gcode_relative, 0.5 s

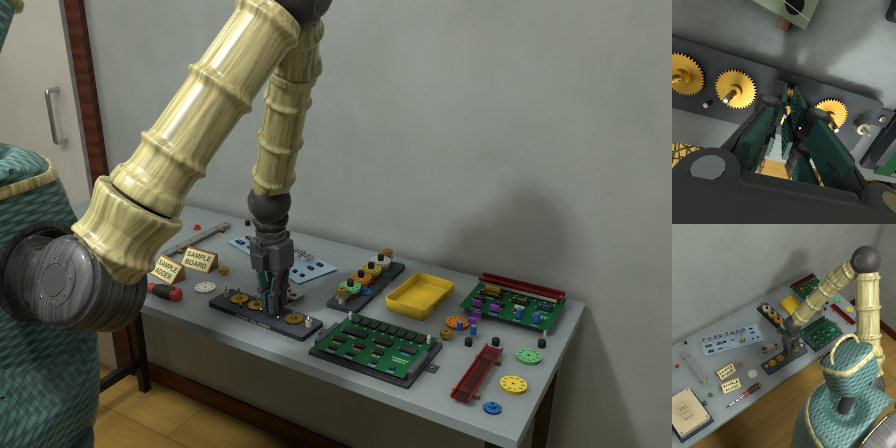R 523 -235 44, 1 0 -100, -11 -99 0, 7. Base. Camera -483 -908 715, 82 43 -38, 46 -89 0

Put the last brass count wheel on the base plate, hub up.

G91 G1 X-0.1 Y-0.2 Z-9.2 A0.0 B0.0 C0.0 S0.0
